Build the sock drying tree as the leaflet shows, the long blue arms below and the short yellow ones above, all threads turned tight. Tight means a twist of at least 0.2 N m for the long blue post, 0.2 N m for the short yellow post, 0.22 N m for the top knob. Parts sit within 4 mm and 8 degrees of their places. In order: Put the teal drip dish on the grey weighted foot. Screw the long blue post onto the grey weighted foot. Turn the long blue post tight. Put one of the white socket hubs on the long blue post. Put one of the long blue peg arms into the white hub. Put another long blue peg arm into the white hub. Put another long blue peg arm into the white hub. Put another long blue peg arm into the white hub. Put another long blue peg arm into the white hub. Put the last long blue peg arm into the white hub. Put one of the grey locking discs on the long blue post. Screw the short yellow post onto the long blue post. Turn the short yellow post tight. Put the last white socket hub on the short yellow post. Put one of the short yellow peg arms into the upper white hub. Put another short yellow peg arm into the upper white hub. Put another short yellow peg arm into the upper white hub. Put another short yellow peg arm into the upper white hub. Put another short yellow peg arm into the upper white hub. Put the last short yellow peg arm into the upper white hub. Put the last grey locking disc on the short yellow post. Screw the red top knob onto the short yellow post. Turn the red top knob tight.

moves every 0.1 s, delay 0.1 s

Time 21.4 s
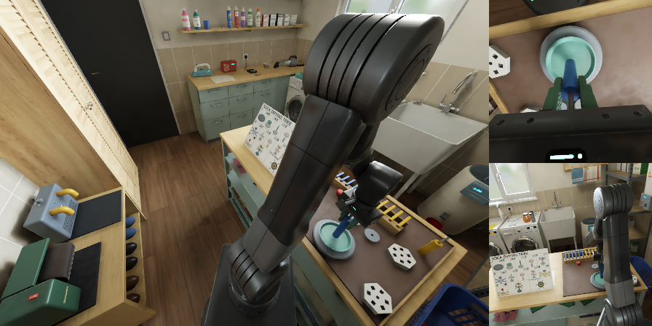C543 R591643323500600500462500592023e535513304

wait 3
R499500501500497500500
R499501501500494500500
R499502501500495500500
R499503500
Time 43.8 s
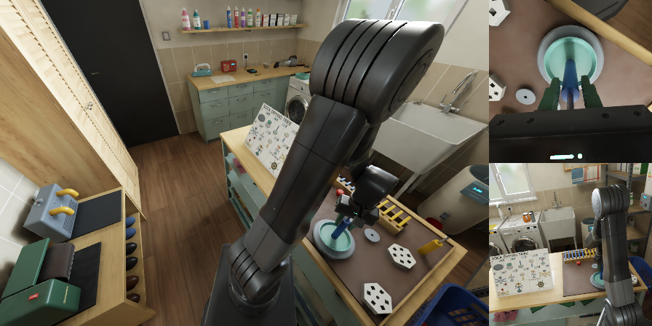C543 R591647324500600500408500539032e538515306

R499500500500441500500
R499499500500440500500
R499499500500440500500
R499499500500441500500
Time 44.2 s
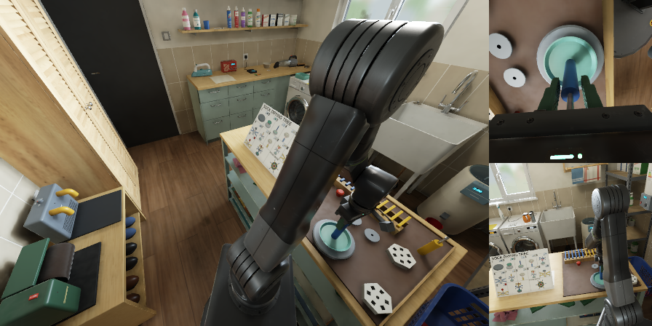C543 R591647324500600500412500453032e538515306

R499500500500441501500
R499500499500440501500
R499500499500440500500
R499499500500441500500
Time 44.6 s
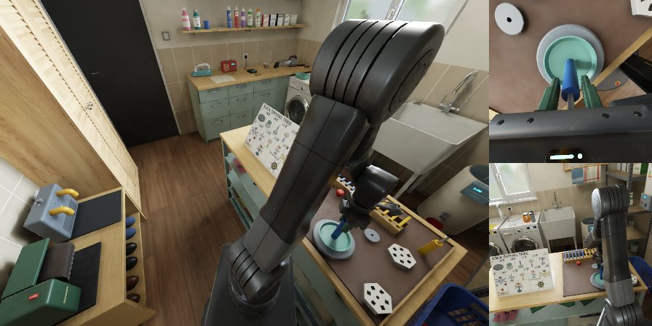C543 R591647324500600500483500402032e538515306

R499499500500441500500
R499500500500441500500
R499500500500441500500
R499500500500440500500
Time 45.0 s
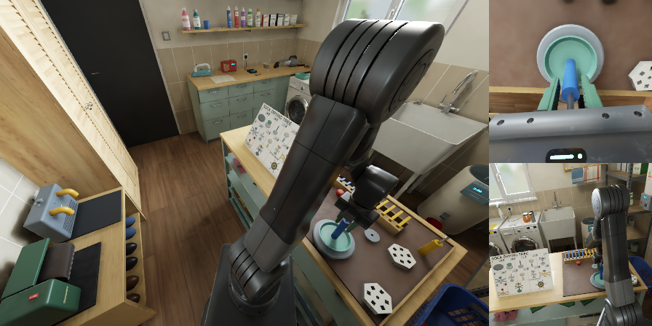C543 R591647324500600500566500425032e538515306

R500499500500440500500
R499499500500441500500
R499500500500441500500
R499500500501440500500
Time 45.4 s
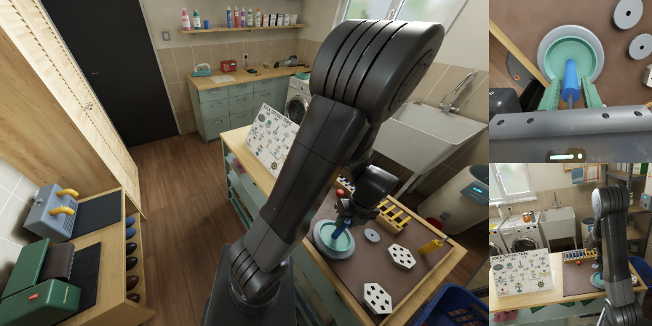C543 R591647324500600500600500505032e538515306

R499499500501440500500
R499499500500445499481
R499500500500466499500
R499500500500488500500
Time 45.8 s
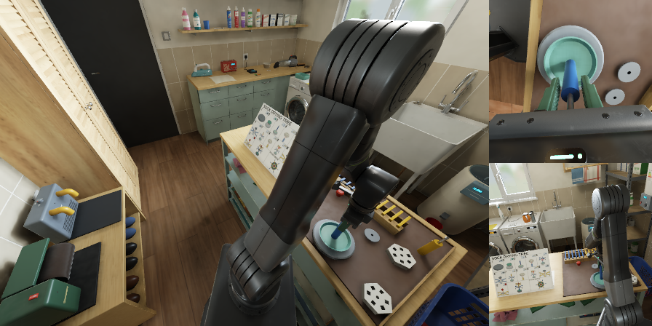C543 R591647324500600500560500580032e538515306

hold
hold
hold
R499499500500504500500
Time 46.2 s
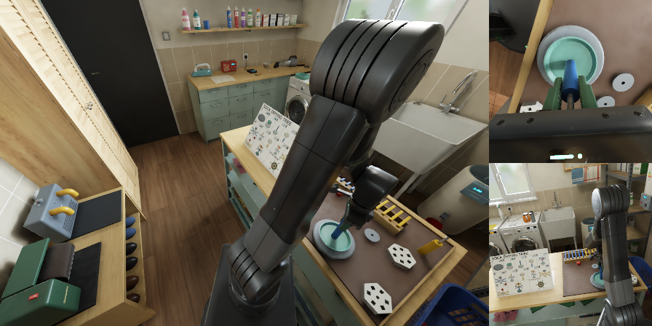C543 R591647324500600500551500586023e538515306

R499499500500525500500
R499499500500547500500
R499499499500557500500
R499499499500559500500
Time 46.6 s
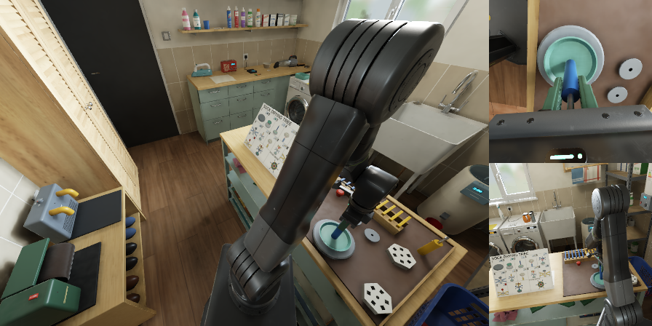C543 R591647324500600500578500562023e538515306

R499499499500560500500
R499499499500560500500
R499499499500560500500
R499499499500559500500
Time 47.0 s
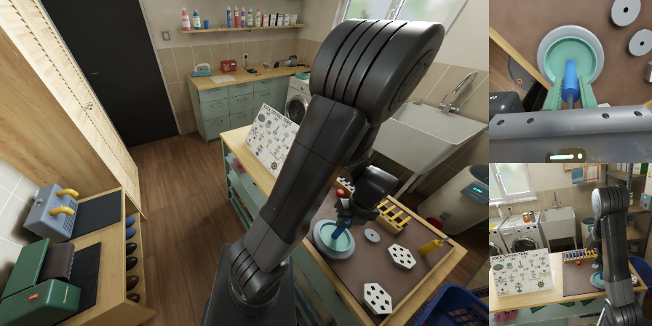C543 R591647324500600500597500477023e538515306

R499499499500559500500
R498499499500560500500
R498499500500560500500
R498499500500559500500
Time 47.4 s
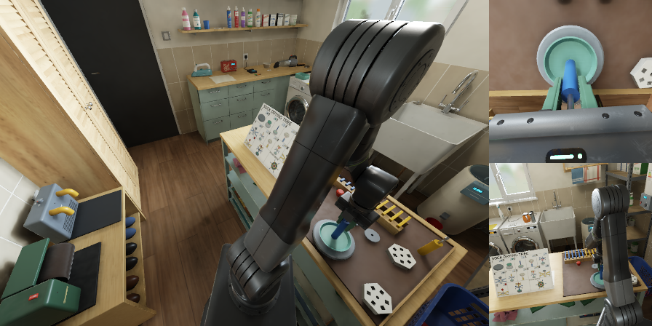C543 R591647324500600500543500409023e538515306

R498499500500559500500
R498499500500560500500
R498499500500560500500
R498499500500559500500
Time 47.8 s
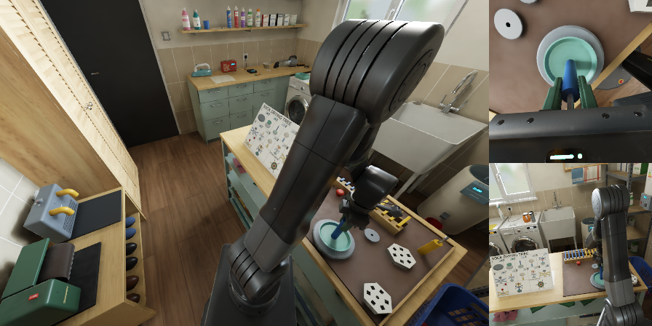C543 R591647324500600500456500410023e538515306

R498499500500559500500
R498499500500560500500
R499499500500560500500
R499499501500557500500
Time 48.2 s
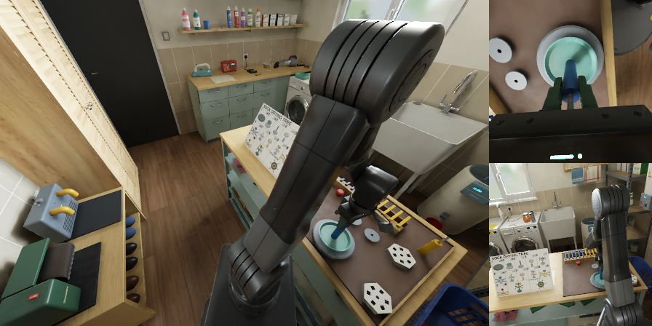C543 R591648324500600500402500479023e538515306

R499499501500547500500
R499499501500536500500
R499499501500531500500
R499499500500529500500
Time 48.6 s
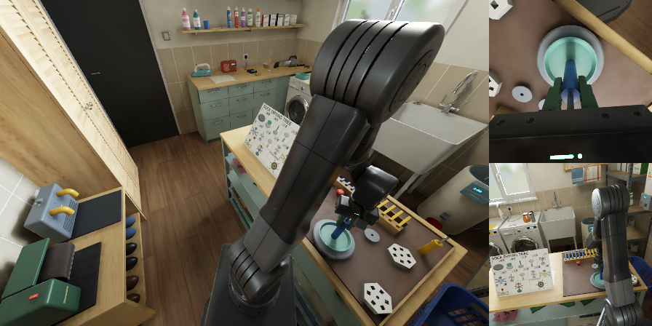C543 R591648324500600500412500548024e538515306

R499499499500518500500
R498499499500507500500
hold
hold
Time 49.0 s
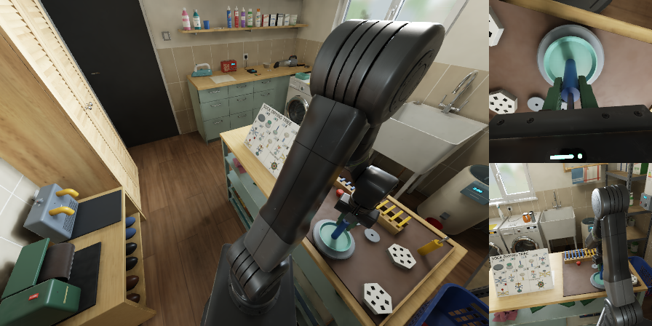C543 R591648324500600500428500569024e538515306

R499499500500501500511
hold
hold
hold
R499497500
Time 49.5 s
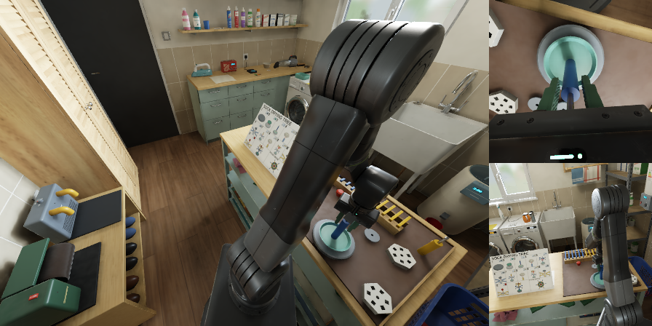C543 R591647324500600500428500570034e538515306

R499486500
R499471499
R499455499500499500500
R499445497500496500500
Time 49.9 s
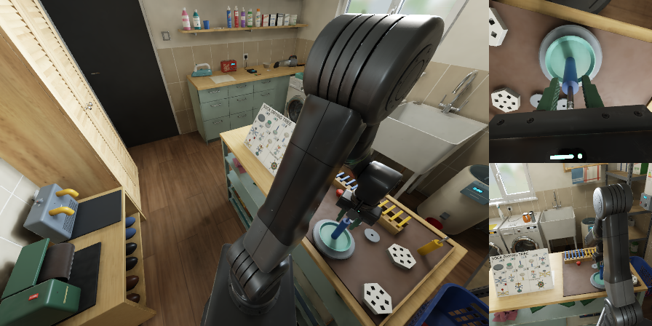C543 R591641324500600500428500570034e533513303

R502443490500488500500
R506448480500480500540
R512464465500475500540
R516483453500473501540
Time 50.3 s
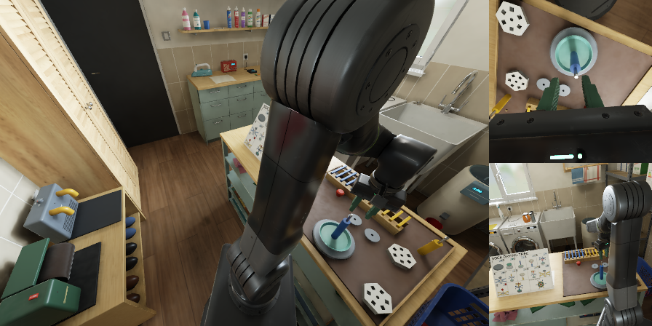C543 R592618319500600501418500557034e519509292

R517505448499472501540
R517523450499472500540
R516536454499472499539
R514543459499471499500
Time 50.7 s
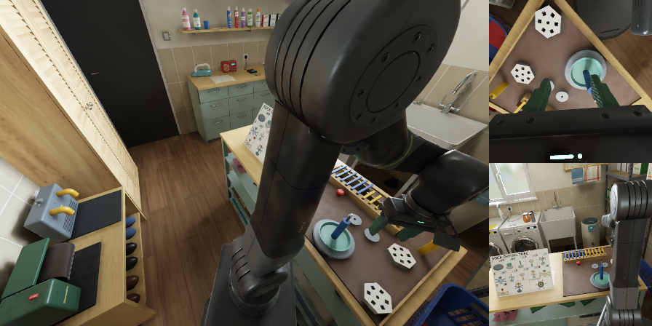C543 R599618299500600501402499519072e522509289

R511548464499471500500
R510551469499472500500
R508555474499472500500
R506556479500473499500
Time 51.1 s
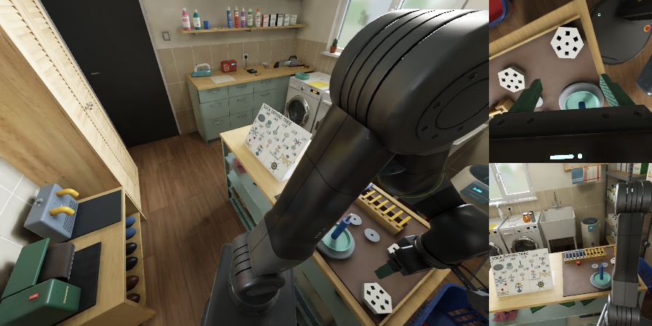C543 R605638283499600500403499477090e540513290

R503551486500480499500
R501544492499487499500
R499533496499493500500
R499523499500497500500
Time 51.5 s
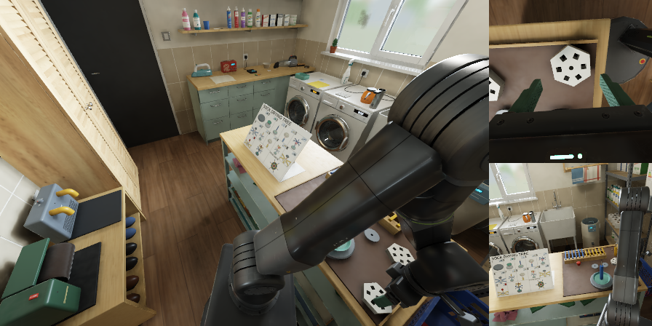C543 R607659276500600500414500448090e560522289

R499511500
R499503500
hold
hold
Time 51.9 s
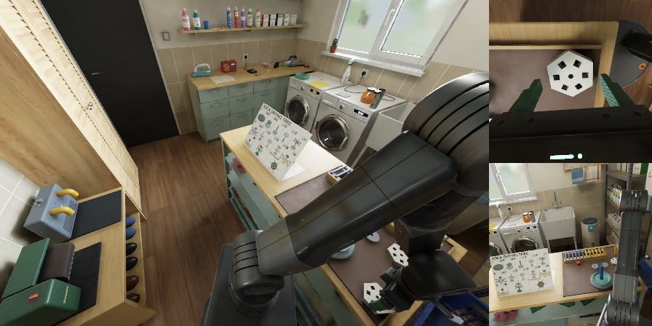C543 R607666276500600500416500446090e566525289

R499508500
R498516500
R499518500
R499514501
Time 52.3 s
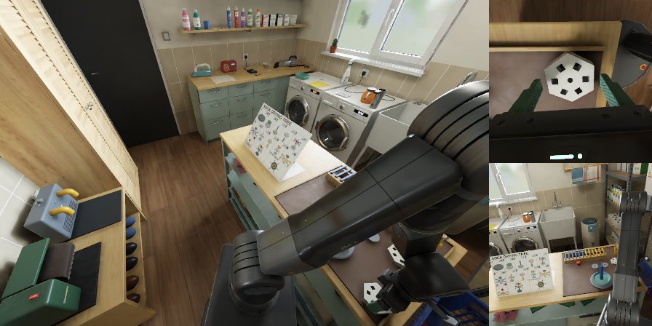C543 R607670276500600500416500446090e569527289

R499510501
R499506500
R500503500
hold
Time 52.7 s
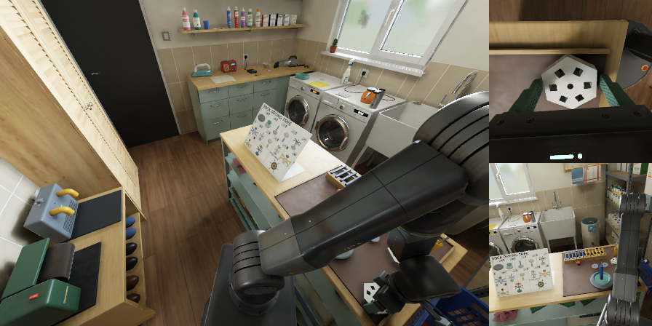C543 R607674276500600500416500446090e573530290

hold
R499500500500500500476
hold
hold
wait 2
